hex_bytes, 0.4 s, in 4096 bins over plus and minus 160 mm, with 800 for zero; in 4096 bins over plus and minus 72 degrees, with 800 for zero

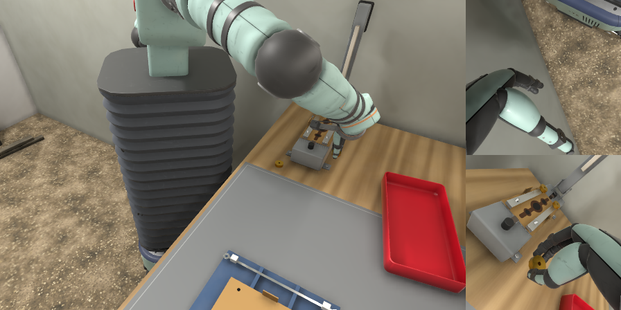R 296 513 643, -1 100 0, 40 1 91, 17, tips 12 24 104, 21 53 105, 6 54 105. L -321 866 1252, -72 67 18, -69 -71 -13, 81, tips 13 10 103, 18 -89 104, 3 -89 105. Base. Camera 1366, 2 64 77, 100 -3 0

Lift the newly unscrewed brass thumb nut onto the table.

7D677F944808807AC0F7E7FB7C380E7FC8168057FD820810800800800800800800000800800800800800800800800800800800800
